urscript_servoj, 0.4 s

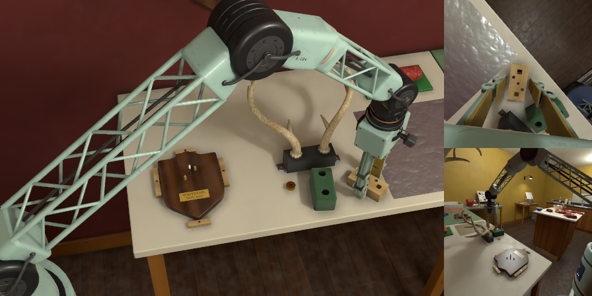R joints -1 54 79 0 48 66, 957 15 35, 0 0 -100, -91 -42 0, 66. Torso joints 144. Camera 188 -734 1312, 27 60 -75, 90 -43 -2
servoj([-0.0161, 0.9415, 1.3732, 0.0001, 0.8310, 1.1587])
rq_move(160)
set_torso([0.144])

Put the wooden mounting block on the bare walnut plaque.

servoj([-0.0162, 0.9403, 1.3749, 0.0000, 0.8286, 1.1588])
rq_move(218)
